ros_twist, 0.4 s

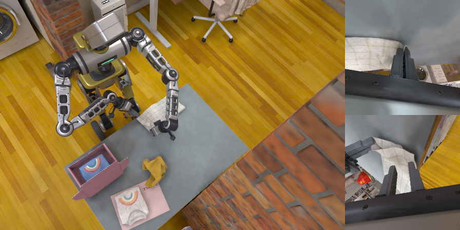R 356 14 64, 52 44 -73, -67 -32 -67, 23. L 486 49 34, -42 -30 -86, 12 -95 28, 2. Base. Camera 971 -295 1546, -30 30 -90, 57 82 8

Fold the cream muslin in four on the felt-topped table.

right_twist: {linear: {x: -0.011, y: -0.006, z: 0.027}, angular: {x: 0.41, y: 0.77, z: -0.99}}
right_gripper: {position: 0.028}
left_twist: {linear: {x: 0.000, y: 0.000, z: 0.000}, angular: {x: 0.00, y: 0.00, z: 0.00}}
left_gripper: {position: 0.004}
cmd_vel: {linear: {x: 0.000, y: 0.000}, angular: {z: 0.000}}
